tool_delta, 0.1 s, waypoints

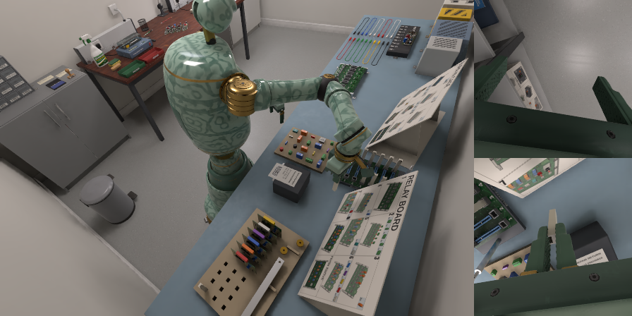R 238 704 452, -1 100 0, -79 0 -62, 9. L 96 991 1122, 0 100 0, -43 0 90, 110. Base. Camera 1697, -12 77 63, 99 15 0

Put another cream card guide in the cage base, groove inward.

R503403523501500475496 L500500500 B500500499
